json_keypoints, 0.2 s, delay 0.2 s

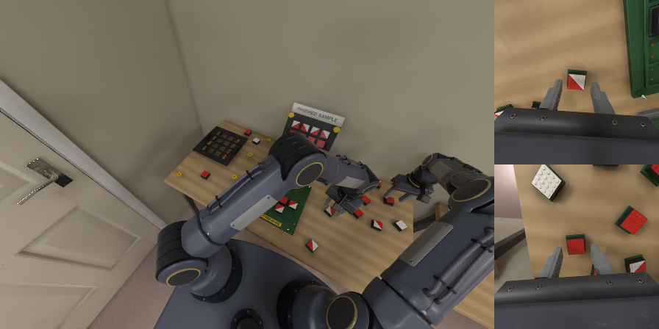R 582 -436 868, 0 -1 -100, 0 100 -1, 46. L 437 -197 869, -1 0 -100, 51 86 0, 46. Base. Camera 43 25 1546, 56 22 -80, 37 -93 0
{"right": {"points": [582.9, -435.0, 988.1, 582.6, -468.8, 868.2, 582.3, -402.6, 867.9]}, "left": {"points": [437.4, -197.0, 988.6, 453.3, -168.4, 868.5, 419.8, -225.6, 868.7]}, "base": [0.0, 0.0, 0.000]}

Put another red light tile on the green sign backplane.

{"right": {"points": [583.5, -435.0, 987.9, 583.2, -468.8, 868.1, 582.9, -402.6, 867.7]}, "left": {"points": [439.2, -197.5, 962.2, 450.7, -177.5, 842.1, 426.3, -219.1, 842.4]}, "base": [0.1, 0.0, 0.000]}
